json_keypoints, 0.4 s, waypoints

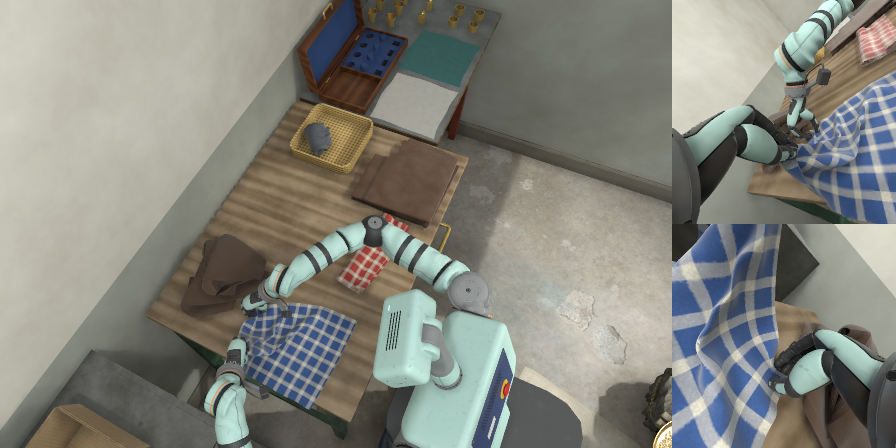R 681 10 813, 4 2 -100, 84 54 5, 12, tips 12 26 104, 18 52 106, 3 50 106. L 613 135 932, 17 -27 -95, -50 81 -31, 0, tips 12 -34 105, 18 -38 104, 4 -39 105. Base. Camera 196 309 2148, 26 -43 -86, -89 -45 -5
{"right": {"points": [676.1, 7.3, 933.1, 667.2, 1.3, 812.5, 694.4, 19.0, 814.0], "thumb": [12.0, 25.9, 104.1], "index": [18.0, 51.5, 105.6], "middle": [3.4, 50.3, 105.7]}, "left": {"points": [592.9, 166.7, 1045.8, 607.7, 142.6, 928.7, 617.8, 126.5, 935.0], "thumb": [11.8, -33.9, 104.8], "index": [17.8, -38.0, 104.1], "middle": [3.8, -38.7, 105.4]}, "base": [0.0, 0.0, 0.000]}

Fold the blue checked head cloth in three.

{"right": {"points": [671.6, 4.0, 929.5, 667.9, 1.6, 809.2, 684.7, 12.5, 810.1], "thumb": [12.3, 32.6, 104.4], "index": [18.1, 41.9, 104.7], "middle": [3.3, 41.1, 104.9]}, "left": {"points": [593.2, 166.9, 1045.8, 608.0, 142.9, 928.8, 618.0, 126.8, 935.1], "thumb": [17.0, -67.9, 84.9], "index": [13.7, -17.8, 91.4], "middle": [4.9, -27.1, 98.4]}, "base": [0.0, 0.2, 0.000]}
